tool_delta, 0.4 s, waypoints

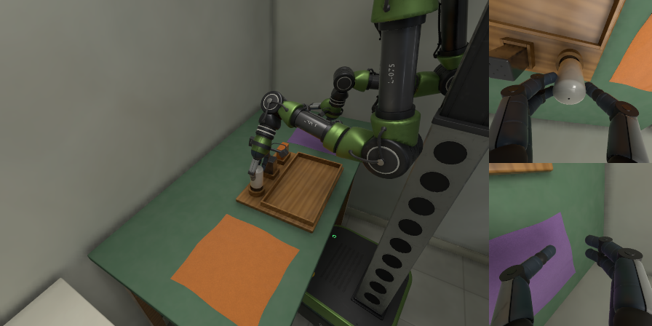R 261 564 1007, -55 70 46, -53 -72 46, 44, tips 0 -31 145, 12 30 147, -12 30 147. L 11 571 683, -16 98 8, -43 0 -90, 38, tips 0 28 145, 12 -28 147, -12 -27 147. Base. Camera 1467, -3 61 79, 100 5 0

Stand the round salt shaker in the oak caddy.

R500500500500500500501t500501500i500500500m500500500 L501500507500500500485t500490498i500508498m500508498
